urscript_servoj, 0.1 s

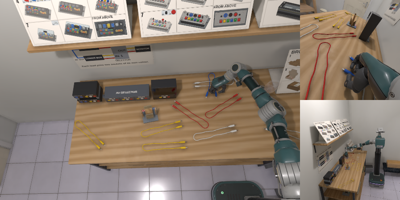R joints -26 62 53 36 96 -85 -70, 201 -715 15, -1 27 -96, 100 1 0, 8, tips 17 30 106, 18 63 107, 6 43 74, -10 40 66, -22 39 59. Torso joints 735. Base. Camera 534 -114 1276, 8 -42 -91, -100 2 -10
servoj([-0.4575, 1.0897, 0.9305, 0.6267, 1.6788, -1.4845, -1.2202])
rq_move(233)
set_thumb([0.017, 0.030, 0.106])
set_index([0.018, 0.063, 0.107])
set_middle([0.006, 0.043, 0.074])
set_ring([-0.010, 0.040, 0.066])
set_little([-0.022, 0.039, 0.059])
set_torso([0.735])
set_base([0.000, 0.000, 0.0000])

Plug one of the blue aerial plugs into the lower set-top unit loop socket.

servoj([-0.4545, 1.0879, 0.9271, 0.6256, 1.6771, -1.4827, -1.2219])
rq_move(224)
set_thumb([0.017, 0.028, 0.106])
set_index([0.018, 0.066, 0.108])
set_middle([0.006, 0.043, 0.075])
set_ring([-0.010, 0.041, 0.066])
set_little([-0.021, 0.039, 0.060])
set_base([0.000, 0.000, -0.0001])
